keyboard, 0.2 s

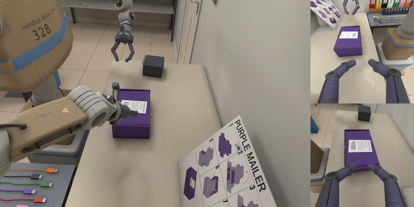R -75 538 555, 18 70 69, 98 -9 -16, 23, tips 0 -20 146, 0 20 147. L -132 541 941, -3 57 -82, -100 0 4, 30, tips 0 23 146, 0 -23 146. Base. Camera 702, 4 66 75, 100 -6 0

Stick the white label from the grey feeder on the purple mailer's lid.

R> d1 r8 s21 x1
